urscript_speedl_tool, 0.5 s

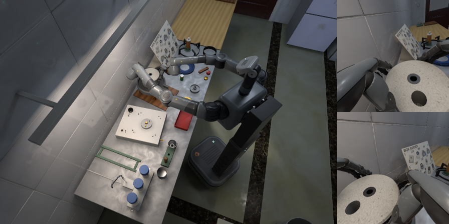R -93 1263 1160, -60 79 -6, -12 -2 99, 96, tips 9 -19 118, 29 108 123, 6 98 125, -17 99 121. L -202 1256 1140, 37 92 15, 24 6 -97, 96, tips 14 27 115, 30 -116 119, 6 -109 123, -18 -105 121. Base. Camera 2293, 0 85 53, 100 0 0

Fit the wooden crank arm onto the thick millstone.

speedl(in_tool([0.001, 0.002, -0.011, -0.01, 0.00, 0.00]), a=5) # right
rq_move(0) # right
set_thumb([0.013, -0.031, -0.021]) # right
set_index([0.005, 0.030, -0.022]) # right
set_middle([0.000, 0.055, -0.028]) # right
set_ring([-0.007, 0.052, -0.026]) # right
speedl(in_tool([0.000, -0.004, -0.009, 0.00, 0.00, 0.00]), a=5) # left
rq_move(0) # left
set_thumb([0.006, 0.011, -0.011]) # left
set_index([0.000, -0.013, -0.013]) # left
set_middle([0.000, -0.032, -0.023]) # left
set_ring([-0.005, -0.040, -0.027]) # left
set_base([0.000, 0.000, -0.002])
